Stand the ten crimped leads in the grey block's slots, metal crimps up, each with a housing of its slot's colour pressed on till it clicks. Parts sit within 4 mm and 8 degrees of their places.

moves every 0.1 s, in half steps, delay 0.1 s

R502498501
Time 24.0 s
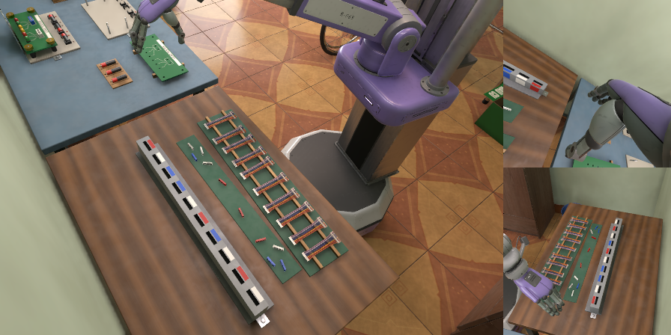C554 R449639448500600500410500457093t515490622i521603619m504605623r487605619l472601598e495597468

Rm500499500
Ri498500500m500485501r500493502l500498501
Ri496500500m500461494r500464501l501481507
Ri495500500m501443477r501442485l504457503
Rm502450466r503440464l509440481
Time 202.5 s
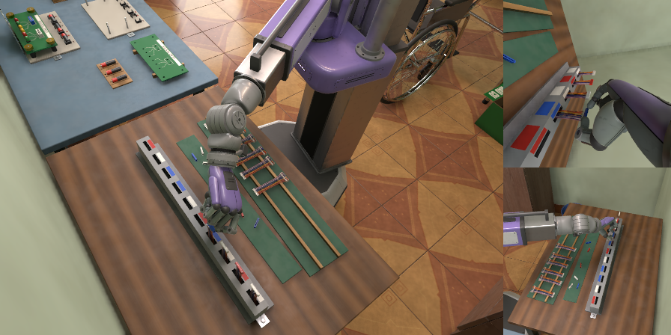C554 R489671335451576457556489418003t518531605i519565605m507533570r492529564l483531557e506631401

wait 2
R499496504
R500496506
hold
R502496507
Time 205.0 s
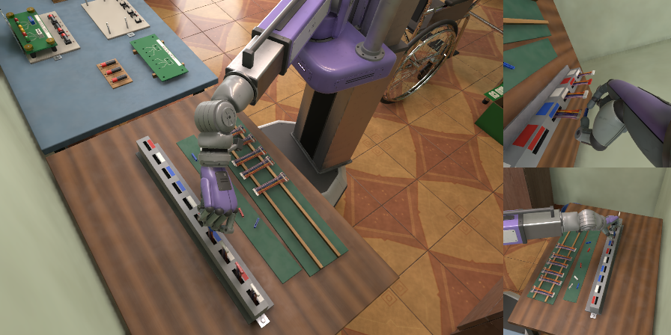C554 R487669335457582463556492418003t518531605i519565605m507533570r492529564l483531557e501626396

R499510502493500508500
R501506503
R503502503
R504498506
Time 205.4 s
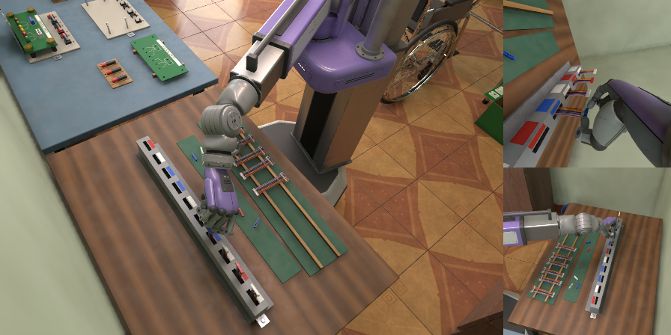C554 R487671334452578459557492418003t518531605i519565605m507533570r492529564l483531557e504630399

hold
hold
hold
R499492502503500497500
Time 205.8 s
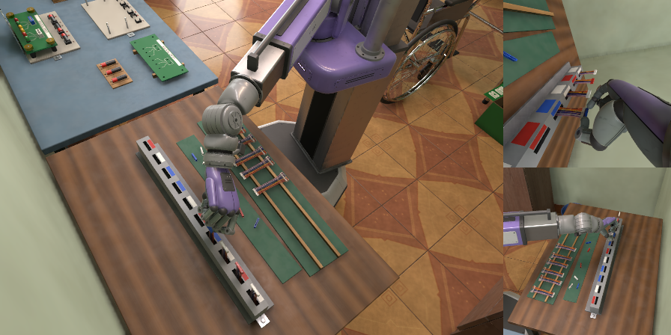C554 R487671335452578459557492418003t518531605i519565605m507533570r492529564l483531557e504630399

R499486502506500494500t500509496i501492497
R501482503511500487500
R504482506515500480500
R506482506517500474500
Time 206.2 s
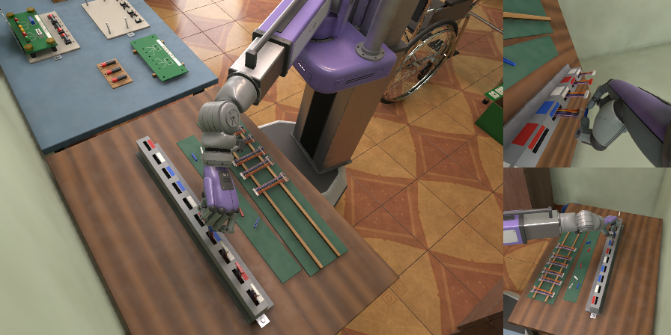C554 R488669335455581462557493418003t518531605i519565605m507533570r492529564l483531557e503627398

R504484506516500476500t500507496i501492496
R501488503511500485500
Ri500493496
hold
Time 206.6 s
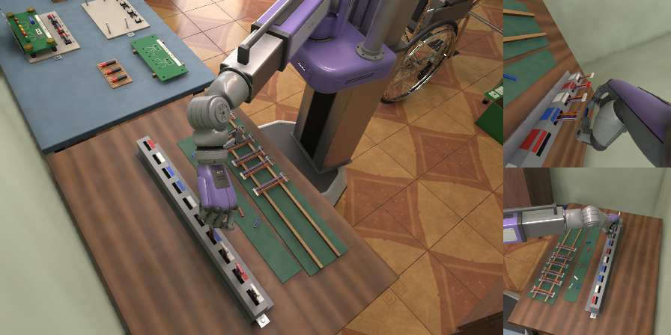C554 R489667336468590471555493417003t518531604i518565606m507533570r492529564l483531557e499622394

hold
R505508504490500511500
R506516506482500523500i502491496
R506518506477500532500t501508497
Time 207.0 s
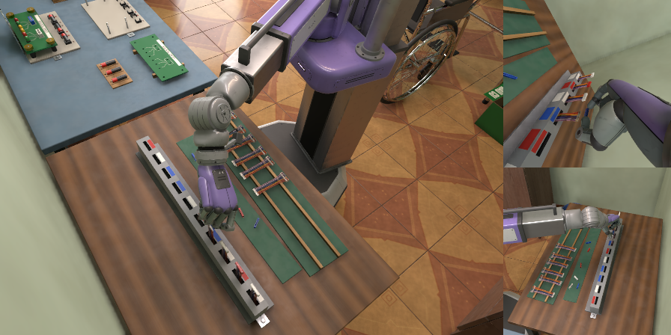C554 R489667336467589470556493417003t517531604i518566605m507533570r492529564l483531557e499623394

R503514505477500532500i502491495
R499510504484500522500
R497504501
R496500499
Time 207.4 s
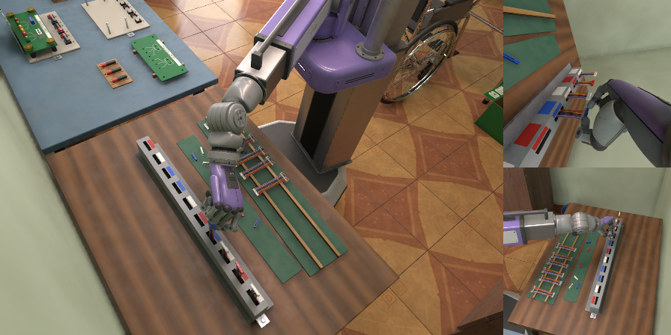C554 R489670336451576458557492418003t518531604i518565605m507533570r492529564l483531557e507630401

hold
hold
R500498500
hold
hold
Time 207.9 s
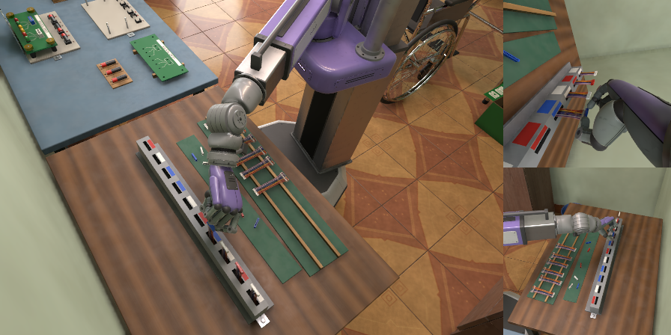C554 R488671336450576458557492418003t518531604i518565605m507533570r492529564l483531557e506630401

R499498502
hold
R499498504
hold
R499498502
hold
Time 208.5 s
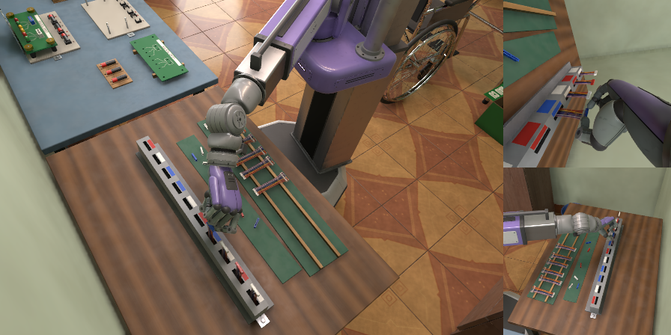C554 R488671335450576458557492418003t518531604i518565605m507533570r492529564l483531557e506630400

R500498500
R502498501
R503498499
hold
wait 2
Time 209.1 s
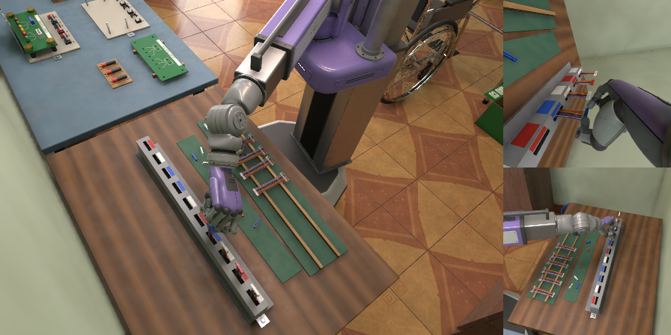C554 R488671335450576458557492418003t518531604i518565605m507533570r492529564l483531557e506631400

R501496504
hold
R500496506
R500496506
R503494505
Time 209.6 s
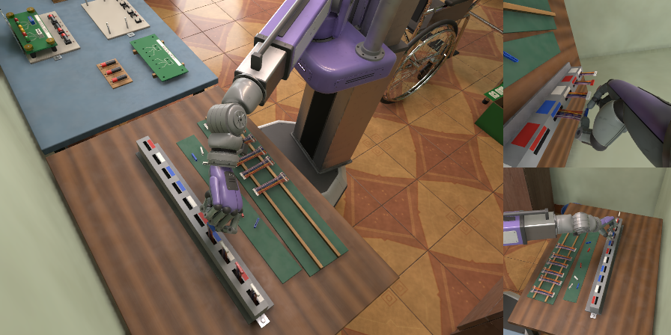C554 R488670335450576458557492418003t518531604i518565605m507533570r492529564l483531557e506630400

R503492505501500498500
R503488503508500488500
R499484502516500476500
R498484499518500472500
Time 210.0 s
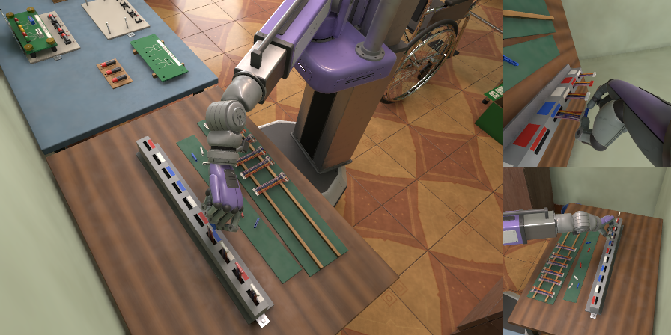C554 R489669336454579460557492418003t518531604i518565605m507533570r492529564l483531557e506629400

R497488501515500475500
R497490501513500479500
R497490501510500482500
R500492500506500487500
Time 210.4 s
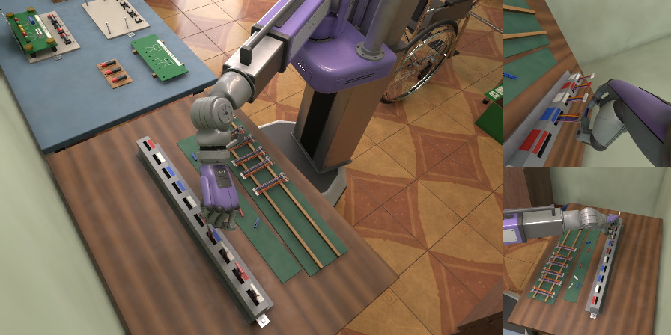C554 R489667336467589469555492417003t518531604i518565605m507533570r492529564l483531557e500624396

hold
hold
hold
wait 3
R494504500492500512500
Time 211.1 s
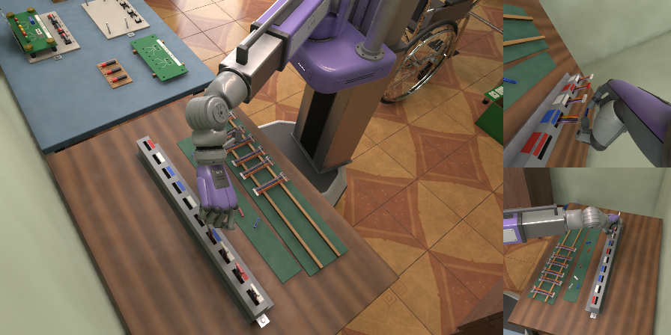C554 R489667336471591471555491417003t518531604i518565605m507533570r492529564l483531557e498622394

R489512496484500524500
R489516496478502533500
R492512497479502531500
R498510499487500521500
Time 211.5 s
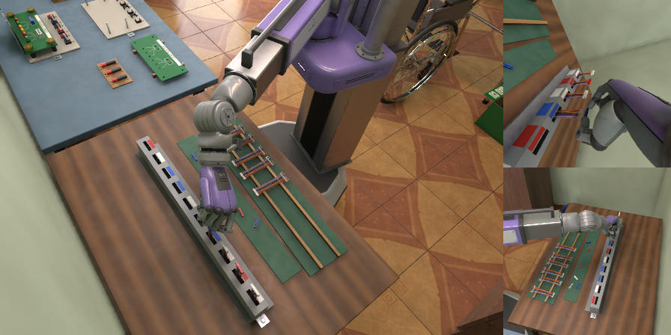C554 R487669335457582462556491418003t518531604i518565605m507533570r492529564l483531557e501626397

R499508502493500508500
R501506503
R503502505t500508496i501492496
R504498506
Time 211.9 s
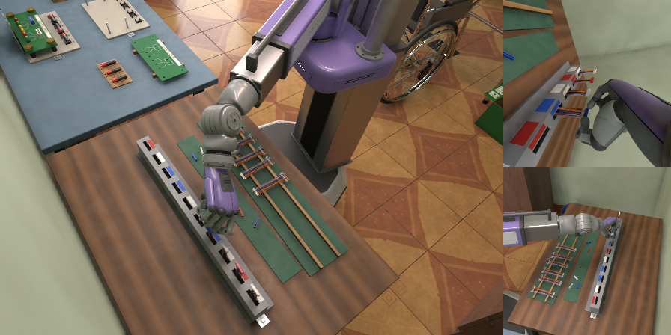C554 R487671334452578459556491418003t518531604i518565605m507533570r492529564l483531557e504630399

R504498506
hold
R501498503
R499492502503500497500
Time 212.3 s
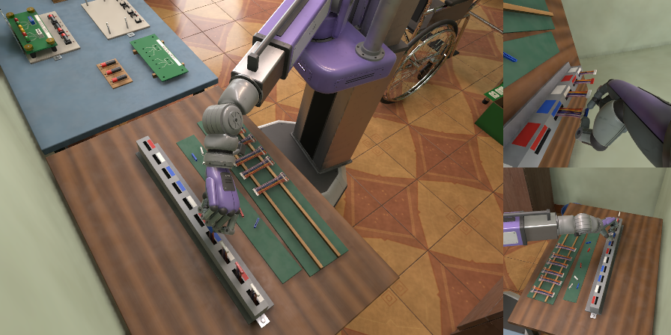C554 R487671335452578459556491418003t518531604i518565605m507533570r492529564l483531557e505630400

R499486502504500493500
R501482503511500485500
R504482506515500480500
R504482506517500474500
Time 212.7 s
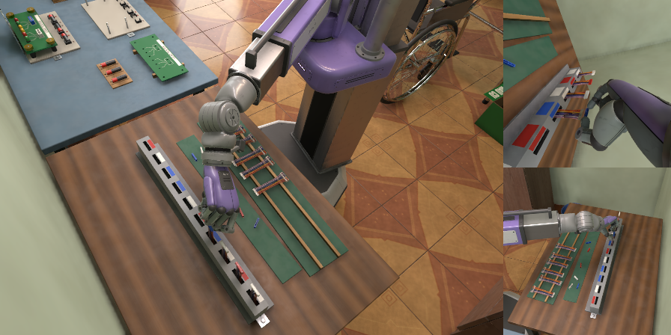C554 R488669335458583463556491418003t518531604i518565605m507533570r492529564l483531557e503628398

R504484506516500476500
R501488503512500483500
hold
hold
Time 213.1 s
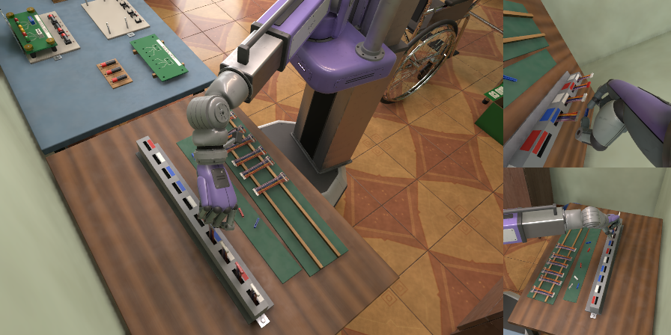C554 R489667336469591471555492417003t518531604i518565605m507533570r492529564l483531557e499622395

hold
R503506503489500513500
R506514506481500525500
R506518506476500534500
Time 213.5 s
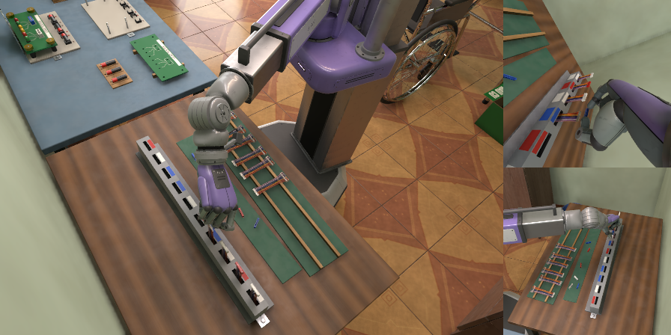C554 R489667336467590470555492417003t517531604i518565605m507533570r492529564l483531557e499623395

R503514505477500532500
R499510504484500522500
R497504501
R496502499
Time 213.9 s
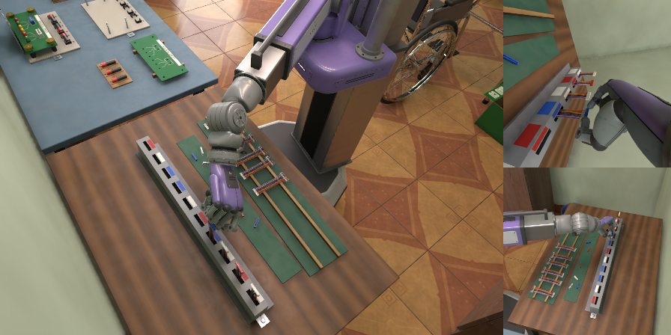C554 R489670336451576457557491418003t517531604i518565605m507533570r492529564l483531557e506630401

hold
hold
R500498500
hold
hold
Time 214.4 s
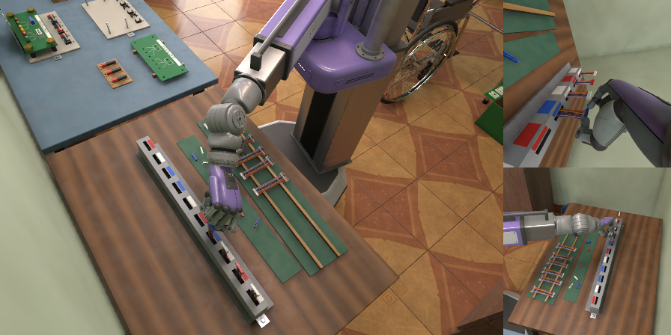C554 R488671336450576457557491418003t517531604i518565605m507533570r492529564l483531557e506631401

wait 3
R499498504
hold
R499498502
hold
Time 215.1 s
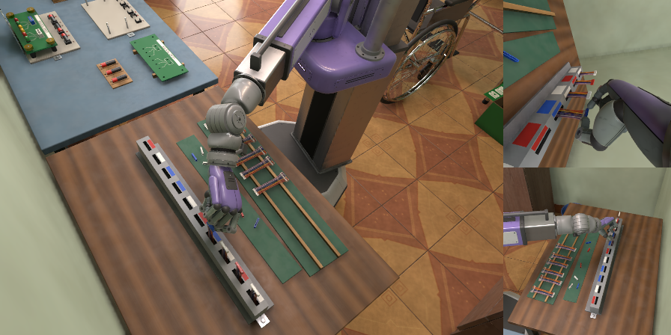C554 R488671336450576457557491418003t517531604i518565605m507533570r492529564l483531557e506631401

R503498499
R503496499
hold
hold
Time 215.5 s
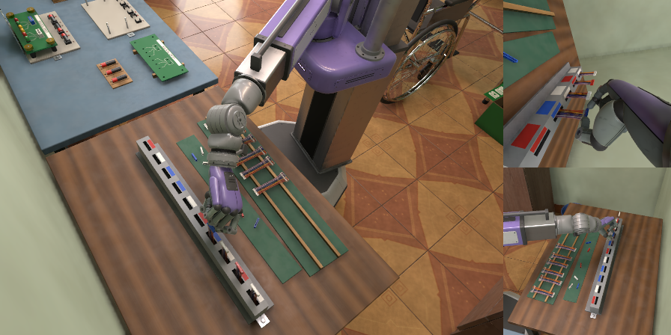C554 R489671335450576457557491418003t517531604i518565605m507533570r492529564l483531557e506631400

hold
hold
R499498502501500496500
R497498501505500491500
R497498501508500488500
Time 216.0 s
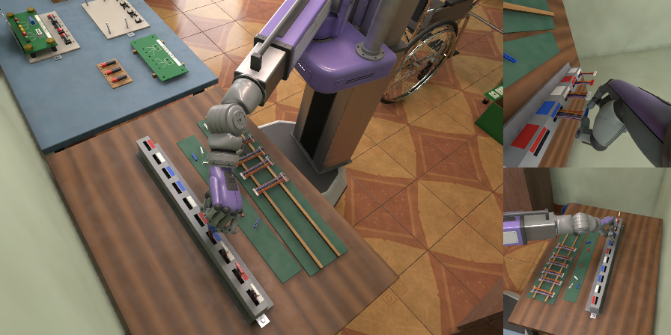C554 R489671335451576458557491418003t517531604i518565605m507533570r492529564l483531557e506631400

R495498503511500485500
R495496503512500483500
R495496503515500482500
R496496501515500480500
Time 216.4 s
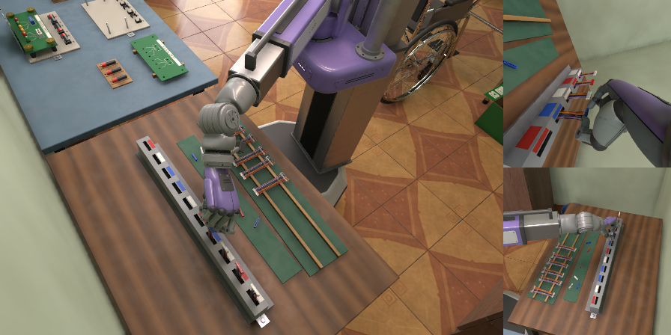C554 R488671335457582462556491418003t517531604i518565605m507533570r492529564l483531557e502628398

R496496499515500480500
R498496499516500478500
R498496499516500478500
R496496499516500478500
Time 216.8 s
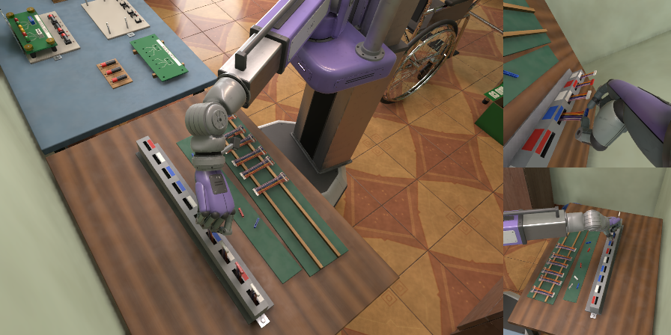C554 R488671335470591472555492417003t517531604i518565605m507533570r492529564l483531557e497625393

R496498501516500478500
R496498501516500478500
R498498499516500476500
R498498499516500476500
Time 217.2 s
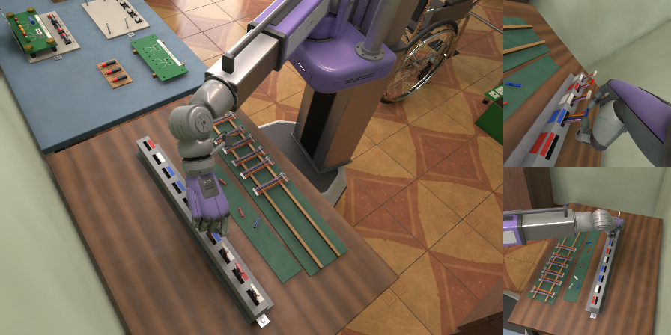C554 R488671335484597482554493416003t517531604i518565605m507533570r492529564l483531557e490623388

R498498499516500476500
R497498501516500478500
R497498501513500481500
R497498501508500488500
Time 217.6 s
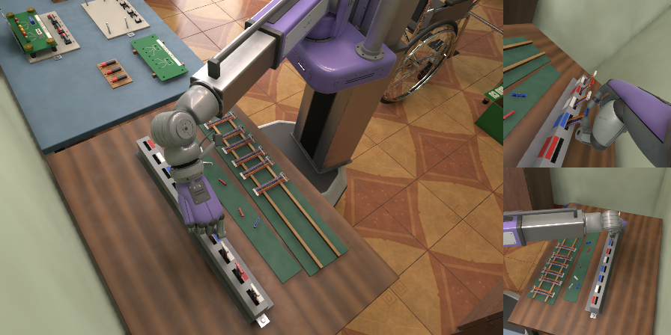C554 R488671335500600493553494415003t517531604i518565605m507533570r492529564l483531557e483622382

hold
hold
hold
R501496503
R501494503t499508496i502491495
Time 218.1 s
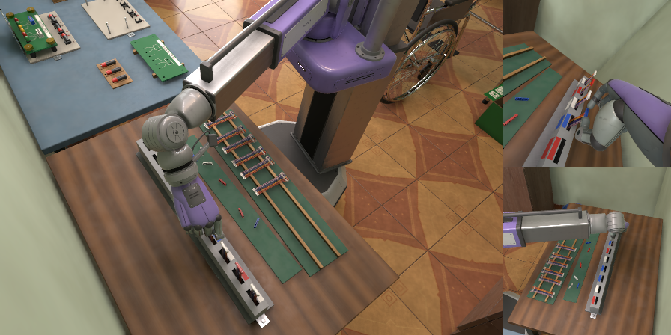C554 R488671335505600497552495415003t517531604i518565605m507533570r492529564l483531557e481622380

R501492503
R501490503499500502500
R503488503491500514500
R506486506480500527500
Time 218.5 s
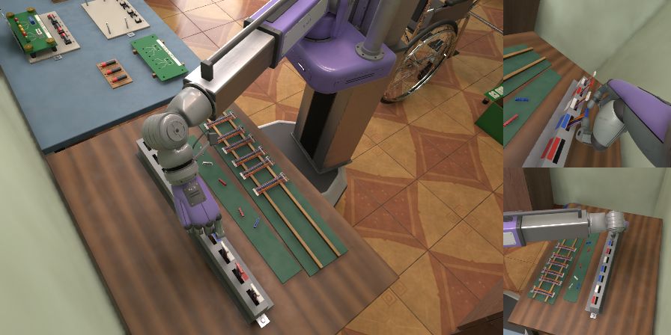C554 R488670335505600497552495415003t516531604i518565605m507533570r492529564l483531557e481622380

R509486509473500535500
R509486509473500535500
R509490509473500535500t501507497i501493497r499500498
R512492508475500532500t501504498i501495498
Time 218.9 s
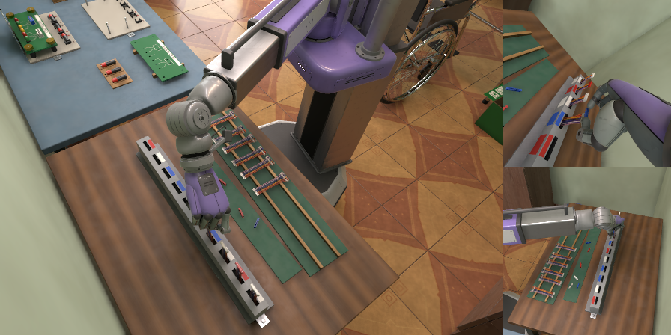C554 R488668336483597481554493416003t516531604i518565605m507533570r492529564l483531557e490621388

R508496507482500521500i500496498m500500502r500501499l501500502
R503496505492500510500m500500503r500501501
Rm500500503l501500503
Rm500500503r499500501
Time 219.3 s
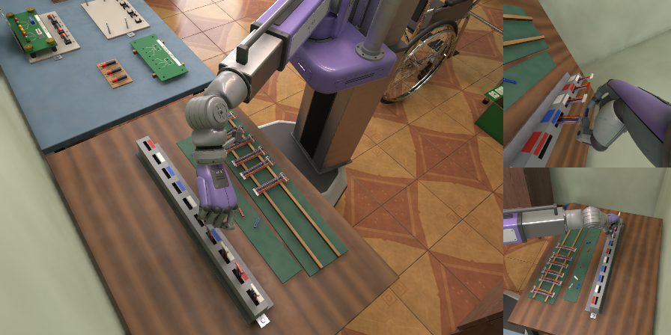C554 R489667336470591471555491417003t517531604i518565605m507533572r492529565l483530558e498622394

hold
hold
Ri501495498
Rm500500499
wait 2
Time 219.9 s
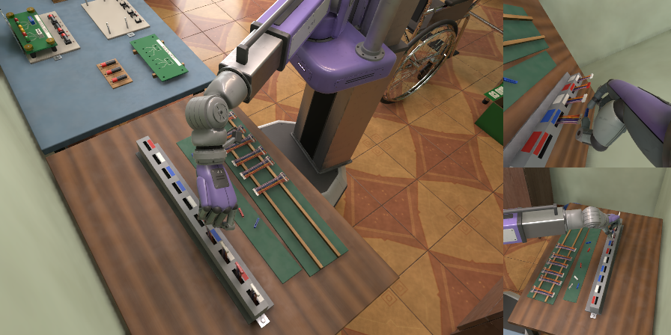C554 R489667336471591471555491417003t517531604i518565605m507533574r492529567l483530559e498622394

R519500506504504495500
R539502509505508491500
R565510503509512486500r500500498
R576522494512516483500m500500499l501501500
R589536481513516479500t500505498i501494497m500500498r500500497
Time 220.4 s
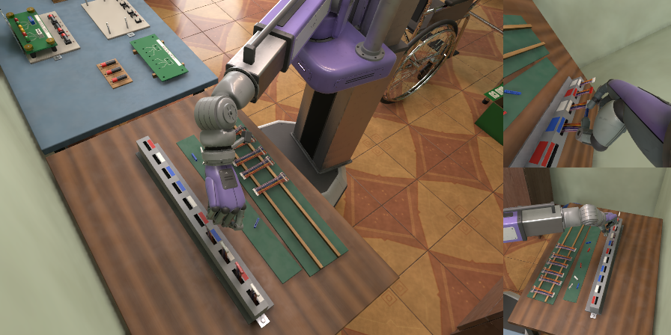C554 R494668337473593474552491415003t517531604i518565605m507533573r492529567l483530559e503622394

R594548472511516479500t500506498i501493497m500500498l501500499
R594554466511516479500t500507497i501492496m500500498
R590558465511516479500t501508497i502491496r500500498l501500499
R578558469509516480500t501509496m500500499
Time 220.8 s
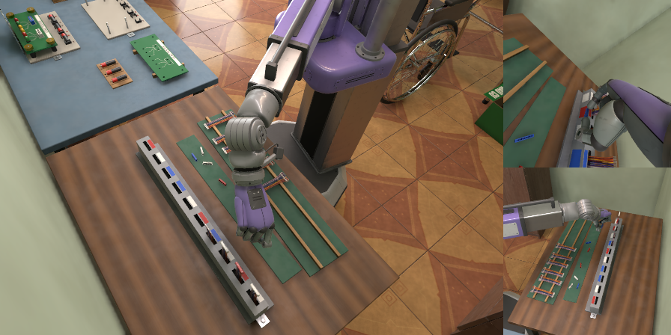C554 R514677332485598486540493408003t516531604i518565605m507533571r492529565l483531558e515628387

R566556473506514481500
R550550477506512481500t501508496m500500499
R536546480506512483500i501492496
R523540489505510485500
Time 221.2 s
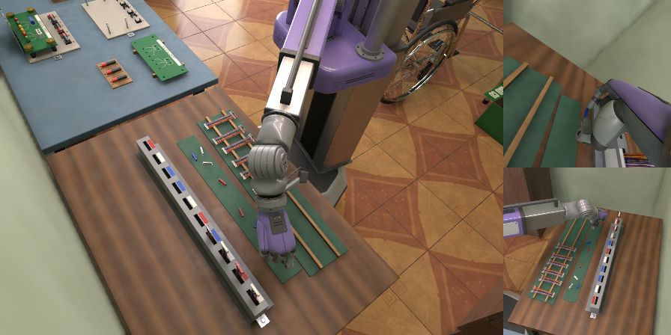C554 R527688327497600493530494405003t517531604i519565605m507533570r492529564l483531557e524637380

R515532494504510487500
R504518499
Rt501507497
hold
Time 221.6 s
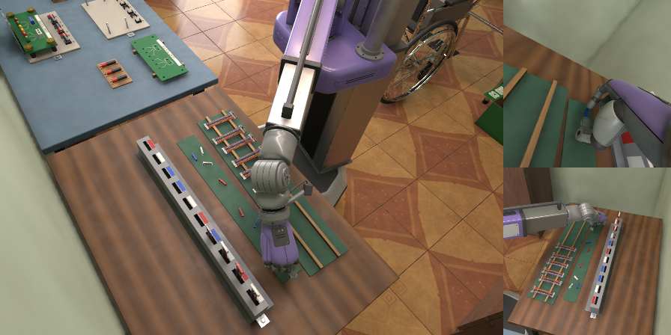C554 R531695325505600496523495403003t517531604i519565605m507533570r492529564l483531557e525643377

R499498502
hold
hold
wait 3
R499504502
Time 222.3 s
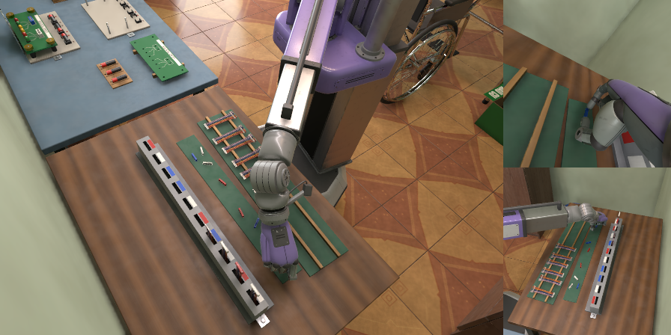C554 R531695325505600496523495403003t517531604i519565605m507533570r492529564l483531557e525643377

R500508500
R500510500501500498500
R501506503
R499504502
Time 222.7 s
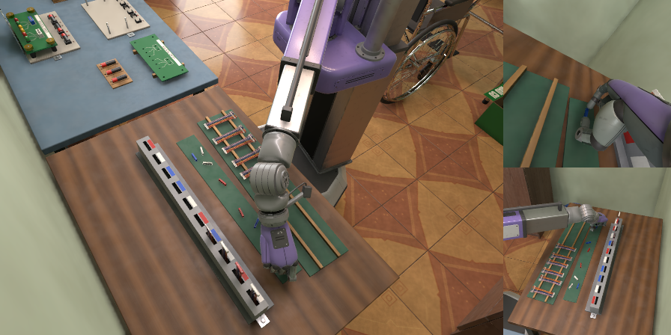C554 R531697324506600496523495403003t517531604i519565605m507533570r492529564l483531557e525644377

R499502502t500505498i500495498
Rt500502499i500498499
Rt500499500i500501500r500500501l500500501
Rr500500501l500500501
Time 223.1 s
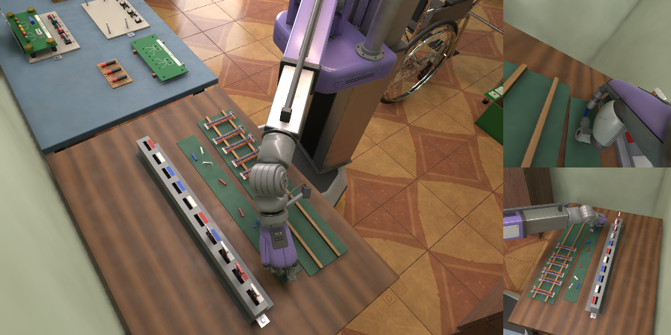C554 R531698325506600496523495403003t517531604i518565605m507533570r492529564l483531557e525645377

Rt500498500i500501500r500500499l501500500
Ri500502500r500500499l500500499
Rt500497500i500503500
Rm500500504r500500503l500500502
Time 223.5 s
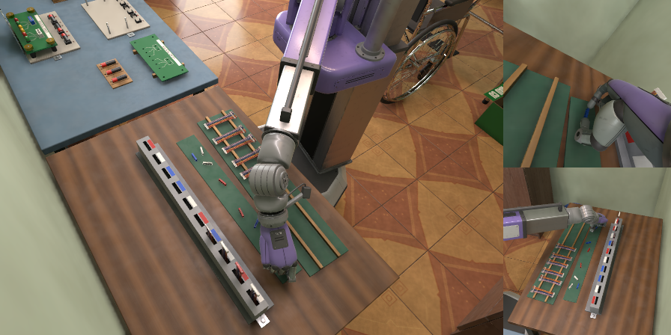C554 R531698325506600496523495403006t517529604i518567605m507533570r493529564l482531557e525645377

Ri499502500m500501510r499501505l500500506
Rm500502511r499501505l501499507
Ri499500500m500503510l500501508
R501492503m499502507r500500506l500501505
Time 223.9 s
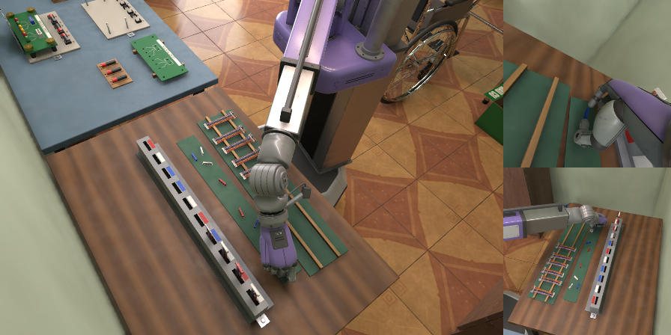C554 R531698325506600496523495403009t517527604i518569605m507533579r492530569l482530562e525645377

R501484503m499501503r500500506
R499472502m500501503l500501502
R499466502m500501502r499501503l500501505
R499474502l500501504
